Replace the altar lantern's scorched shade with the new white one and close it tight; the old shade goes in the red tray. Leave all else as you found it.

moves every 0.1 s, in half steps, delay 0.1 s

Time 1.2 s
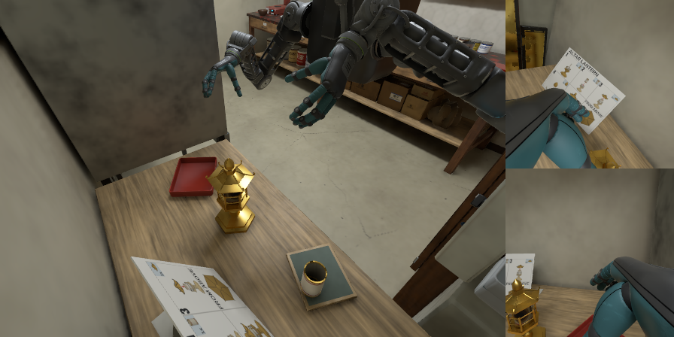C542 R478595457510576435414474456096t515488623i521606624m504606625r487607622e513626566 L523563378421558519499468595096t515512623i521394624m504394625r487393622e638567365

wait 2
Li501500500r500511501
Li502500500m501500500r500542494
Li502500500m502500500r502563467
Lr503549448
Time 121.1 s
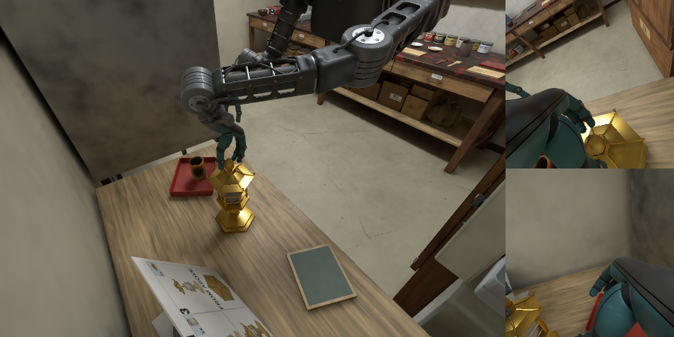C542 R479607432507571430400500490042t515508624i515585626m507544574r490540566e525606552 L484609381483597480443474422060t516490625i524415626m506415626r490458560e560547389

L520430509500496500500t499504500r500501505
L545428519500484500500r500501504
L568440530500470500500e585494433
L582454536500466500500e592498436
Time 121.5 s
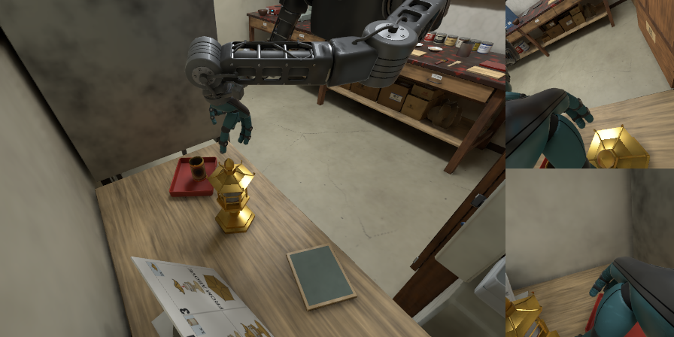C542 R478607432507571429400500490042t515508624i515585626m507544574r490540566e525606552 L490595384484596479448474419073t515497624i524409625m506410625r490460566e566544382

L576466535502468499500e582500451
L557478528503476501500
L539486518502482499500
L521494511
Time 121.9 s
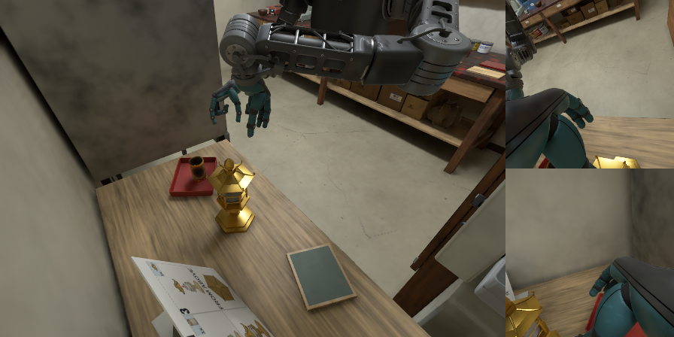C542 R479607432507571429401500490042t515508624i515585626m507544574r490540566e525606552 L505589391488596476466473410073t515497625i524409625m506410625r490460566e583544371

hold
hold
hold
hold
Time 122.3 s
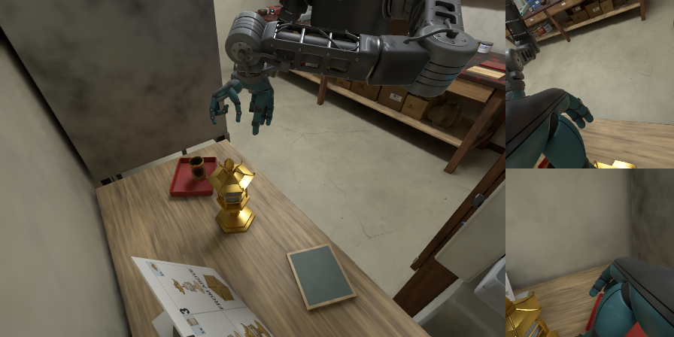C542 R479607432507571430400500490042t515508624i515585626m507544574r490540566e525606552 L506588392490597476468474409073t515497625i524409625m506410625r490460566e586544370

hold
hold
hold
hold
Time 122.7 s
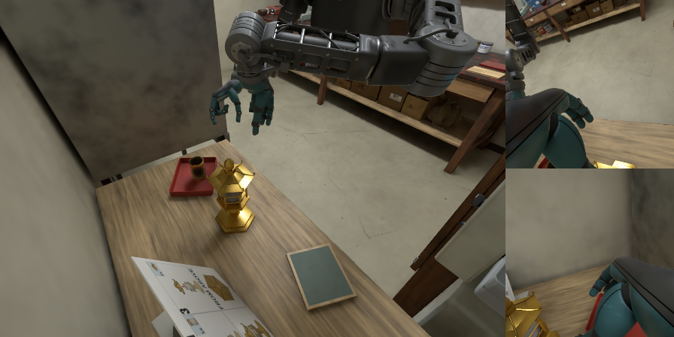C542 R479607432507571430400500490042t515508624i515585626m507544574r490540566e525606552 L506588392490597476468474409073t515497625i524409625m506410625r490460566e586544370

hold
hold
hold
hold
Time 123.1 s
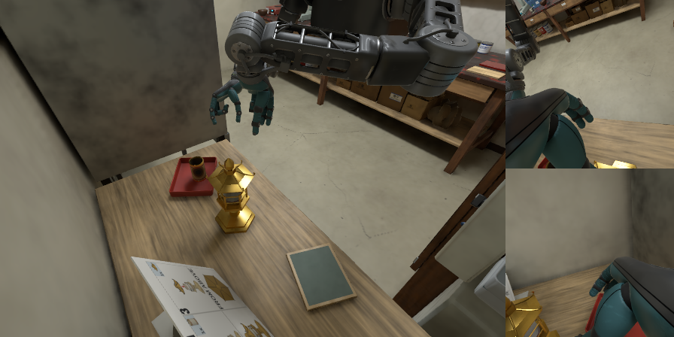C542 R479607432507571430400500490042t515508624i515585626m507544574r490540566e525606552 L506588392490597476468474409073t515497625i524409625m506410625r490460566e586544370

done
